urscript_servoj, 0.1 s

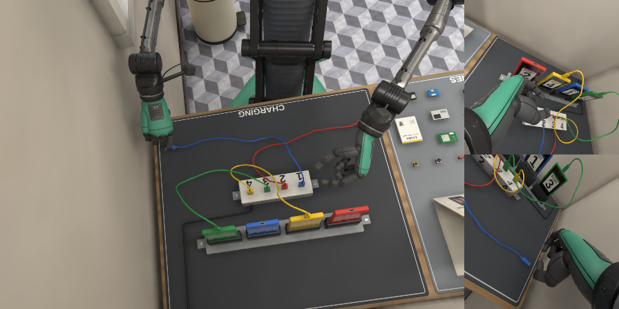R joints -19 22 7 114 26 -55 -20, 386 -309 76, 7 -15 -99, 94 33 2, 11, tips 17 28 107, 17 65 108, 6 43 74, -10 40 66, -21 39 60. L joints 3 34 -25 105 34 -38 90, 490 103 157, 26 -86 -43, -80 -45 39, 12, tips 15 -27 125, 16 -66 126, 6 -44 74, -10 -40 66, -22 -39 60. Torso joints 391. Base. Camera 771 2 1021, -34 -13 -93, -10 99 -10
servoj([-0.3399, 0.3890, 0.1139, 1.9899, 0.4490, -0.9627, -0.3424]) # right
rq_move(225) # right
set_thumb([0.017, 0.028, 0.107]) # right
set_index([0.017, 0.065, 0.108]) # right
set_middle([0.006, 0.043, 0.074]) # right
set_ring([-0.010, 0.040, 0.066]) # right
set_little([-0.021, 0.039, 0.060]) # right
servoj([0.0551, 0.5898, -0.4324, 1.8396, 0.5999, -0.6556, 1.5724]) # left
rq_move(222) # left
set_thumb([0.015, -0.027, 0.125]) # left
set_index([0.016, -0.066, 0.126]) # left
set_middle([0.006, -0.044, 0.074]) # left
set_ring([-0.010, -0.040, 0.066]) # left
set_little([-0.022, -0.039, 0.060]) # left
set_torso([0.391])
set_base([0.000, 0.000, 0.0000])

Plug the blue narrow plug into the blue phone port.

servoj([-0.3463, 0.3793, 0.1007, 1.9509, 0.3580, -0.9119, -0.3467]) # right
rq_move(224) # right
set_index([0.018, 0.065, 0.108]) # right
set_middle([0.006, 0.044, 0.075]) # right
set_ring([-0.010, 0.040, 0.065]) # right
set_index([0.015, -0.066, 0.126]) # left
set_little([-0.021, -0.039, 0.060]) # left
